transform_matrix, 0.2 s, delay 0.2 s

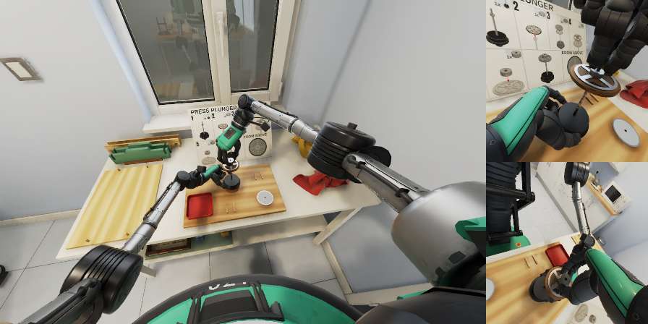R 527 -31 964, 0 0 -100, -51 86 0, 17, tips 15 30 124, 24 62 125, 6 62 125, -10 43 56, -22 42 51. L 531 -17 825, -19 -74 -65, -97 25 0, 40, tips 16 -9 124, 16 -84 125, 6 -45 63, -10 -43 56, -22 -42 51. Base. Head -9 47. Camera 86 -11 1436, 66 -10 -74, -15 -99 0
right matrix: -0.857 -0.515 0.003 0.527 -0.515 0.857 -0.003 -0.031 -0.001 -0.004 -1.000 0.964; gripper: 0.017; thumb: 0.015 0.030 0.124; index: 0.024 0.062 0.125; middle: 0.006 0.062 0.125; ring: -0.010 0.043 0.056; little: -0.022 0.042 0.051
left matrix: -0.164 -0.967 -0.194 0.531 -0.626 0.254 -0.737 -0.017 0.762 0.001 -0.647 0.825; gripper: 0.040; thumb: 0.016 -0.009 0.124; index: 0.016 -0.084 0.125; middle: 0.006 -0.045 0.063; ring: -0.010 -0.043 0.056; little: -0.022 -0.042 0.051
base: 0.000 0.000 0.000
head: -0.151 0.815

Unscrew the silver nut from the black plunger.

right matrix: -0.857 -0.515 0.003 0.528 -0.515 0.857 -0.001 -0.031 -0.002 -0.002 -1.000 0.971; gripper: 0.002; thumb: 0.016 0.041 0.121; index: 0.023 0.055 0.123; middle: 0.006 0.056 0.123; ring: -0.011 0.043 0.056
left matrix: -0.163 -0.967 -0.195 0.529 -0.631 0.254 -0.733 -0.017 0.759 0.004 -0.651 0.819; gripper: 0.025; thumb: 0.014 -0.042 0.118; index: 0.018 -0.052 0.119; middle: 0.006 -0.044 0.063
